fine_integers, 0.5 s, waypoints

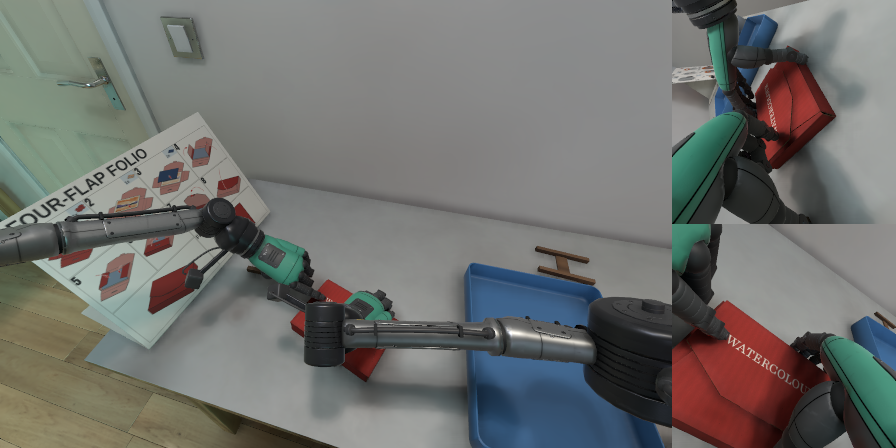R 399 -9 779, 2 -1 -100, 85 -52 2, 96, tips 15 -21 118, 21 116 118, 4 116 120, -13 116 116, -28 106 101. L 480 113 793, 26 -23 -94, 46 88 -9, 68, tips 15 9 124, 13 -104 124, 6 -43 74, -10 -40 66, -19 -34 61. Base. Head 4 38. Camera 132 6 1318, 72 6 -70, 7 -100 -1
39862,-870,77874,27253,15328,152,9600,1488,-2077,11836,2094,11627,11791,386,11600,12011,-1268,11569,11614,-2775,10620,10099,48029,11336,79276,6471,27428,-2359,6774,1480,930,12363,1289,-10368,12406,610,-4318,7396,-953,-3995,6594,-1945,-3410,6058,0,0,0,705,6627

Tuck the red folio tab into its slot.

39880,-874,77763,27297,15323,116,9600,1476,-2611,11465,2096,11981,11431,386,11970,11661,-1269,11938,11298,-2801,11462,9466,48231,11244,79239,6482,27421,-2267,6734,1464,901,12362,1325,-10285,12438,611,-4319,7405,-967,-3983,6521,-1901,-3414,6071,-7,-13,-1,698,6626
